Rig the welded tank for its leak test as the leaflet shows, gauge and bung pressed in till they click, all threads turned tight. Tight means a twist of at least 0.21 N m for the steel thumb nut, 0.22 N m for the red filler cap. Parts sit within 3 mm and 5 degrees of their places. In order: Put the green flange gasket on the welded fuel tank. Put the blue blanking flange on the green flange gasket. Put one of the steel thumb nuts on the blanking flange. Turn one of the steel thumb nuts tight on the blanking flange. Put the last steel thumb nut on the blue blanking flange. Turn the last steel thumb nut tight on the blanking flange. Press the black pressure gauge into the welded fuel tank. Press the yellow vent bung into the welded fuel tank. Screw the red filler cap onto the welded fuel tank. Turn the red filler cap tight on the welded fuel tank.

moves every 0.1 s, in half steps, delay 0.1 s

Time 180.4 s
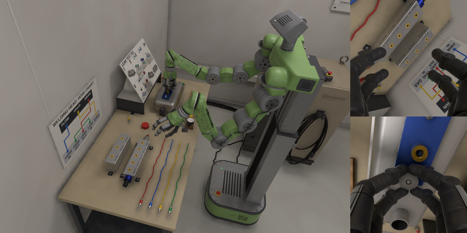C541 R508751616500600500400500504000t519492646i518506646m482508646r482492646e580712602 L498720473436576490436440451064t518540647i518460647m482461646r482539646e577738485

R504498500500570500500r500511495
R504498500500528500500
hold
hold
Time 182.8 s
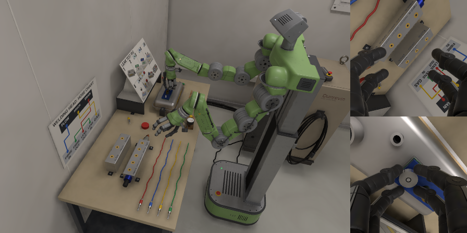C541 R508750616500600500561500421014t519485647i518515647m482515647r482485647e582702602 L499720473436576490436440451064t518540647i518460647m482461646r482539646e578738485

R504502500500432500500
R504500500500474500500
hold
hold
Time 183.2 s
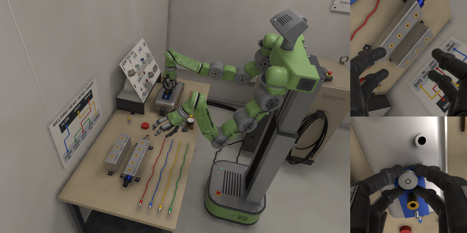C541 R508750616501600500592499460014t519485647i518515647m482515647r482485647e583700602 L499720473436576490436440451064t518540647i518460647m482461646r482539646e578738485

R502498502500502502500t500503500i500497500m500497500r500503500
R502498502500504502500t500506500i500495500m500495500r500505500
R504498500500506500500i500495500m500495500r500506500
R504498500500506500500t500506500i500495500m500494500r500506500
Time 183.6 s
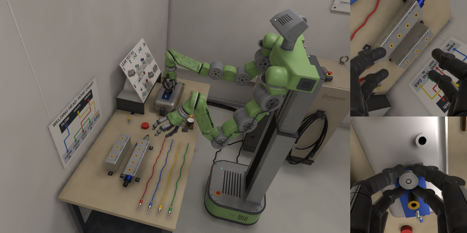C541 R508750616500600500591500458007t519489647i518512647m482512647r482488647e583701602 L499720473436576490436440451064t518540647i518460647m482461646r482539646e578738485

R504498500500506500500t500506500i500495500m500494500r500506500
R504500500500512500500i500495500m500494499r500507499
R504500500500540500500t500503499i500497499r500505498
R504500500500570500500t500508496i500490496m500489495r500512495
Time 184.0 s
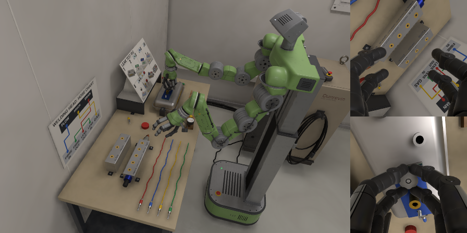C541 R508750616500600500587500451000t519493648i518508647m482509648r482491648e583701602 L499720473436576490436440451064t518540647i518460647m482461646r482539646e578738485

R504500502500586500500t500512494i500485493m500483492r500517492
R504498502500588500500t499513494i500484492m500482491r500518491
R504498502500588500500m500483492
R504498500500590500500
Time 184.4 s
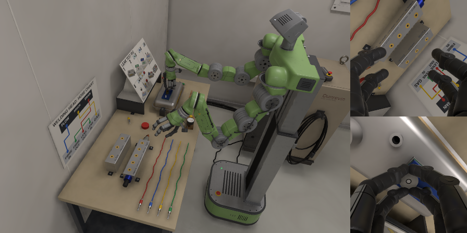C541 R508750616500600500537500407000t519495647i518507646m482507647r482494647e582705602 L498720473436576490436440451064t518540647i518460647m482461646r482539646e578738485

R504498500500590500500
R504498500500590500500
R504496500500588500500
R504496500500586500500
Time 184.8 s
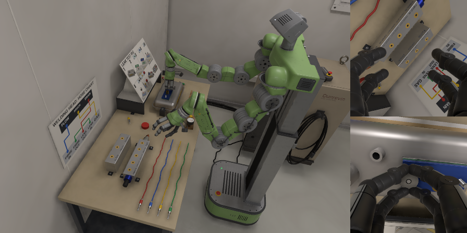C541 R508750616500600500481500402000t519495647i518507646m482507647r482494647e582707602 L498720473436576490436440451064t518540647i518460647m482461646r482539646e578738485

R504498502500574500500
R504496502500560500500
R504496500500552500500
R504498500500550502500
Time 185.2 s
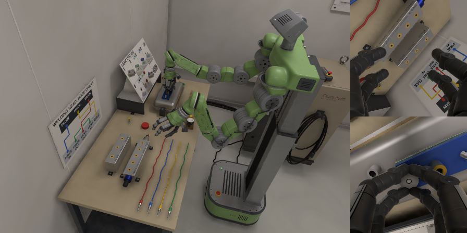C541 R508750616501600500436501423000t519495647i518506646m482507647r482494646e581708602 L499720473436576490436440451064t518540647i518460647m482461646r482539646e578738485

R504496500500550502500
R504496502500548500500
R504496500500548500500
R504496500500550500500
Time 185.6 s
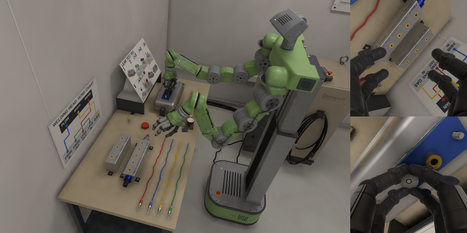C541 R508750616500600500414500450000t519494647i518506646m482507647r482495646e581710602 L499720473436576490436440451064t518540647i518460647m482461646r482539646e578738485

R504496500500550500500
R504496500500550500500
R504496500500550500500i500486493r500514493
R504496500500550500500
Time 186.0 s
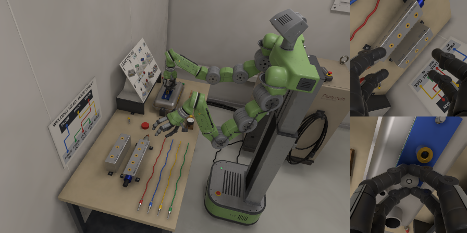C541 R508750616500600500401500483000t519494647i518505646m482508647r482496646e580711602 L498720473436576490436440451064t518540647i518460647m482461646r482539646e578738485

R502496500500552502500
R502498502500552502500
R504498502500552500500
R504498502500548500500i500488494r500512494
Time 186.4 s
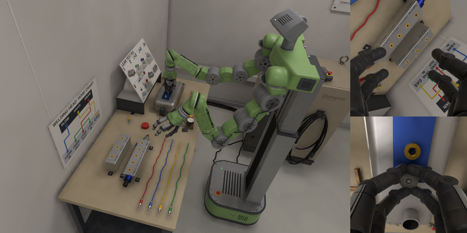C541 R508750616500600500402500518000t519493647i518504646m482508647r482497646e580712602 L499720473436576490436440451064t518540647i518460647m482461646r482539646e578738485

R502498502500532500500m500481491
hold
hold
hold
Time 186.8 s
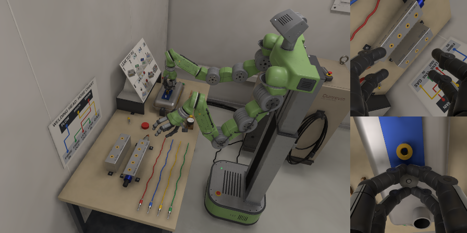C541 R508750616500600500406500535000t519493648i518504646m482509647r482497646e580712602 L499720473436576490436440451064t518540647i518460647m482461646r482539646e578738485

R504498502500500500500t500507497i500494497m500490496r500506497
R504498502500494500500t500501500i500500501m500499500r500501500
R504498502500492500500t500499500i500501500m500501500r500499500
R504496500500492500500t500499500i500502500m500501500r500498500
R504496500500492500500t500498499i500503499m500502499r500497499
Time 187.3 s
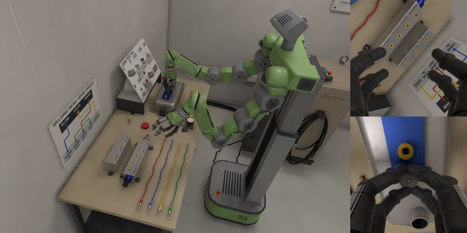C541 R508750616500600500405500530000t519491648i518504646m482510648r482496646e580712602 L499720473436576490436440451064t518540647i518460647m482461646r482539646e578738485

R504494500500492500500t500497500i500504500m500503500r500496500
R504492500500494500500t500492499i500511500m500508499r500489500
Rt500494499i500514501r500486501
Ri500517502m500503499r500484501
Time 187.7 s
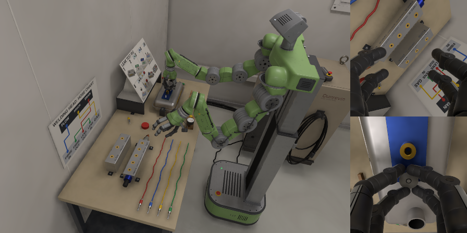C541 R508750616500600500403501525002t519487648i518505644m482513647r482494645e580712602 L498720473436576490436440451064t518540647i518460647m482461646r482539646e578738485

Ri500509502r500490502
R504498502t500497500m500502500r500496501
R502488502i500499500r500500501
R504474496r500502500e498478498 Le496500500
